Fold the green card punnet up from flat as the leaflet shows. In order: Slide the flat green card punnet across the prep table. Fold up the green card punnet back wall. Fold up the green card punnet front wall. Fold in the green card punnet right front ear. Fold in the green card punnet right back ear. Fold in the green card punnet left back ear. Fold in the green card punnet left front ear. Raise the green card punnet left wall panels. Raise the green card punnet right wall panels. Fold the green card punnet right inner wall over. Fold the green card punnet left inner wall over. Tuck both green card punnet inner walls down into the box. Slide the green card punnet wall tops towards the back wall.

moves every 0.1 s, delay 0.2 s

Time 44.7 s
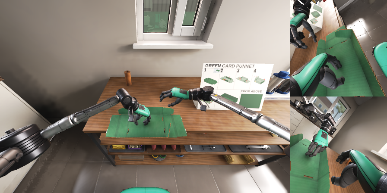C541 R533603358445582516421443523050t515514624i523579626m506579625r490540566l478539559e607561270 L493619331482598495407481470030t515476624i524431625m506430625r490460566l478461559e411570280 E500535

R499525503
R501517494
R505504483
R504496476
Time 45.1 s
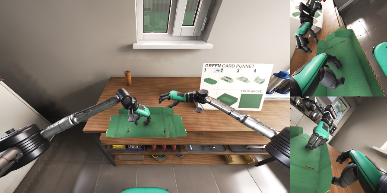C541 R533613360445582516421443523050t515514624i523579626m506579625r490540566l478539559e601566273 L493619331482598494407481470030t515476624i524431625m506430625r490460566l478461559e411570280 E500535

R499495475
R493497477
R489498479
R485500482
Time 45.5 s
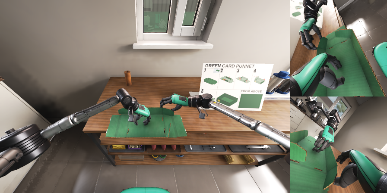C541 R533611350445582517421443523050t515514624i523579626m506579625r490540566l478539559e609564266 L493619331482598494407481470030t515476624i524431625m506430625r490460566l478461559e411570280 E500535

R482501485
R479501489 Li501497502
R478500494
R478500499t502501500
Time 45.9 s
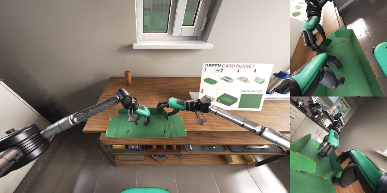C541 R527611344445582516421443523051t514514624i523579626m506579625r490540566l478539559e611564263 L493619331482598494407481470030t515476624i524431625m506430625r490460566l478461559e411570280 E500535

R478501503
R481503507
R484503511
R488503510 Li501496500
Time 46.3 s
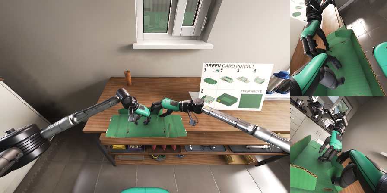C541 R517612345445582516421443523051t515513624i523579626m506579625r490540566l478539559e607565267 L493619331482598495407481470030t515476624i523431626m506430625r490460566l478461559e411570281 E500535

R492503507t500502501
R501500500
R511497492
R519496489t499501500 Li502497501
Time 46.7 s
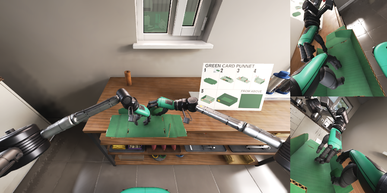C541 R513613347445582516421443523050t516514625i523579626m506579625r490540566l478539559e604567270 L493619331482598494407481470030t515476624i524431625m506430625r490460566l478461559e411570280 E500535

R522497491
R517498495t499500499
Rt499499499
hold
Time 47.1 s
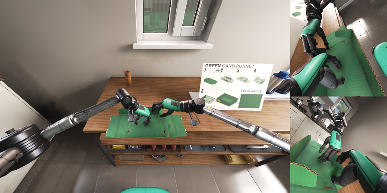C541 R521611343445582517421443523049t516515625i523579626m506579625r490540566l478539559e609565265 L493619331482598495407481470031t515476624i524431625m506430625r490460566l478461559e411570280 E500535

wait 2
Li501497502
hold
R499500500
Li501496501
hold
R500500500
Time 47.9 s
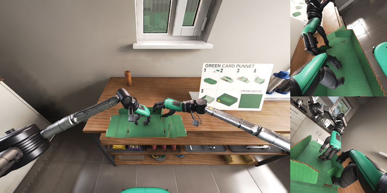C541 R522611343445582516421443523050t515514624i523579626m506579625r490540566l478539559e610564264 L493619331482598495407481470030t515476624i524431626m506430625r490460566l478461559e411570280 E500535

hold
R502498500t500503500i500496499m500497500 L497507497
R510491499499500499500t500505500i500494499m500491500 L496499496499499502500
R515482498499499496500m500495500 L495489496499498501500t500504500i501492500m500496500
R510476495498498491500t500504500i500496500m500495500 L495478500501498498500t500509500i501487499m500491500
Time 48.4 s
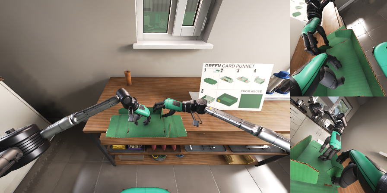C541 R522611343445582516421443523049t515515624i523578626m506579625r490540566l478539559e610564264 L493619331482598494407481470031t515476624i524431626m506430625r490460566l478461559e411570280 E500535

R501474491497497487500t500504500i500496500m500496500 L494470505502499494500t500509500i499492499m500491500
R493475489496496484500i500496500 L492466511504499488500i499498500
R490480489495496482500t500504500m500498500 L489465516505499484500i499502500
R488490490495497481500i500499500m500498499 L485469519506500482500
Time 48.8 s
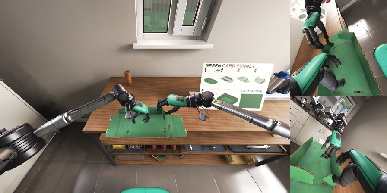C541 R526601340457590512413455522035t515521624i523571625m506570625r490540566l478539559e615552265 L490609332487599496407486467049t515484624i524419625m506422625r490460566l479461559e406567279 E500535

R487499492496497481500t501509498i500496499m500495498r500500498l501500498 L483476521506500482500
R486504492497497482500t500501500i500501500m500499500r500501500l501500500 L479487523506500482500
R486506492497497482500t500505499i500498500m500498500r500500499l500500499 L476496525506500481500
R486507492497498481500t499497501i500502501m500503501r500500501l500500501 L474502526506500481500
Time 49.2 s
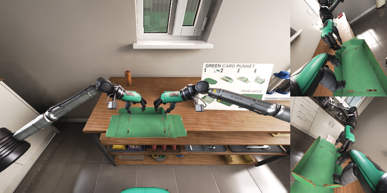C541 R522598336482598504404482520025t515527623i523568624m506566624r490540565l479539559e611545273 L485597340513599505407514467050t515486624i524421626m506421625r490460566l479461559e399567272 E500535

R485508493497498481500t500498501 L473504527506500481500
R485512493497497483500t500497501 L473505527506500481500
R486518494497497486500 L475508525506500483500
R489527496498499491500 L481519519505500487500
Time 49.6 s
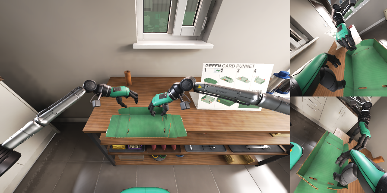C541 R517601332509600499402509517029t515525624i523569625m506569625r490540566l479539559e602541283 L475597352539591514414541470050t515486624i524421626m506421625r490460566l479461559e398573267 E500535

R491534497499500495500 L488528512503500492500
R494533498 L495527506502500496500
R497526499 L499520502
R499520500 L501518500
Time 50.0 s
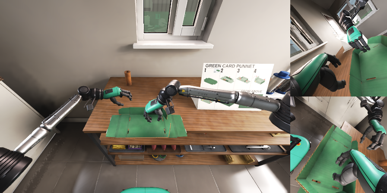C541 R513613331521598496403522515029t515525624i523569625m506569625r490540566l479539559e595545287 L468605359554582519422557473050t515486624i524421626m506421625r490460566l478461559e404579266 E500535

R499515500 L501516499
R501511499 L500510499
Rm500503501
Ri501506502 Lt501500501
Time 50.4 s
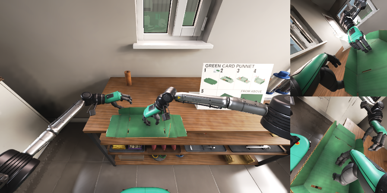C541 R512619331520598497403520515027t515525624i523566624m506567624r490540566l479539559e594547288 L468612359554582519423558473050t515486624i524421626m506421625r490460566l478461559e406581266 E500535

Ri501507502m501505502
Ri501508503
Ri501509503m501506503
Ri501510503 L501500502
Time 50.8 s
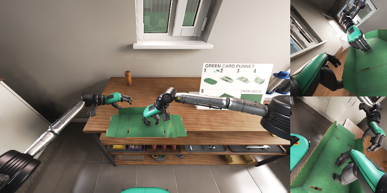C541 R511619331519598498403520515026t515525624i523565624m506567624r490540566l479539559e594547288 L468613359554582519423557473050t515486625i524421626m506421625r490460566l478461559e406581266 E500535

Ri501511503m500507503 Lt500500499
Ri502512502m500507502
Ri502513502
Ri502513502m500507502
Ri502514503
